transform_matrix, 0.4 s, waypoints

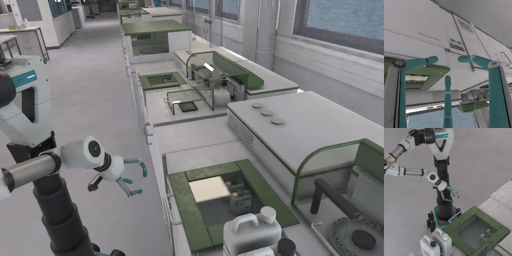R 398 35 1011, 14 58 -80, -54 73 43, 53, tips 0 -33 199, 29 17 199, -29 16 199. Base. Camera 839 -619 1628, -29 84 -47, 95 30 -4
matrix: -0.832 -0.536 0.143 0.398 -0.369 0.727 0.579 0.035 -0.414 0.429 -0.803 1.011; gripper: 0.053; thumb: 0.000 -0.033 0.199; index: 0.029 0.017 0.199; middle: -0.029 0.016 0.199
base: 0.000 0.000 0.000

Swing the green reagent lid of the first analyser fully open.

matrix: -0.916 -0.300 0.267 0.406 -0.061 0.762 0.645 0.029 -0.397 0.574 -0.716 0.991; thumb: 0.000 -0.033 0.200; index: 0.028 0.017 0.200; middle: -0.028 0.017 0.200
